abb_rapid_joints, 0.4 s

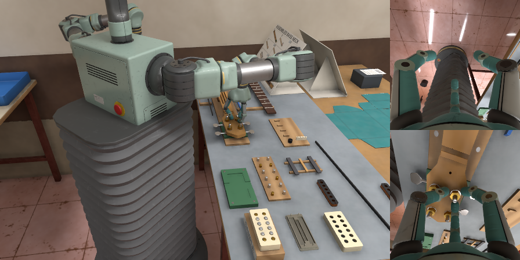R joints 91 38 -108 113 -119 86 -71, 439 -163 54, -2 3 -100, 52 -85 -4, 27, tips 0 -21 147, 19 11 146, -19 11 146. L joints 87 74 -76 122 -127 123 -4, 380 373 188, 0 -1 -100, 98 -18 0, 80, tips 0 48 147, 42 -24 146, -41 -24 146. Torso joints 371. Base. Camera -516 -736 709, 64 54 -55, 64 -77 -2
T_ROB_R: MoveAbsJ [91.3,38.3,-108.1,112.9,-119.1,85.7,-71.4], vmax, fine, tool0;
T_ROB_R: g_MoveTo 27.1;
T_ROB_R: Set_thumb [0.0,-21.5,146.5];
T_ROB_R: Set_index [18.5,10.6,146.1];
T_ROB_R: Set_middle [-18.9,10.9,146.1];
T_ROB_L: MoveAbsJ [87.4,73.6,-76.3,121.9,-127.5,123.3,-4.4], vmax, fine, tool0;
T_ROB_L: g_MoveTo 80.2;
T_ROB_L: Set_thumb [0.0,48.2,146.9];
T_ROB_L: Set_index [41.6,-24.3,146.3];
T_ROB_L: Set_middle [-41.3,-24.4,146.2];
Set_torso [370.7];
Set_base [0.0,0.0,0.0];

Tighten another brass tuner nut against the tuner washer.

T_ROB_R: g_MoveTo 14.3;
T_ROB_R: Set_thumb [0.0,-15.6,146.5];
T_ROB_R: Set_index [12.9,7.2,146.1];
T_ROB_R: Set_middle [-13.3,7.5,146.1];
T_ROB_L: Set_thumb [0.0,48.1,147.0];
T_ROB_L: Set_index [41.8,-24.3,146.3];
T_ROB_L: Set_middle [-41.7,-24.5,146.1];
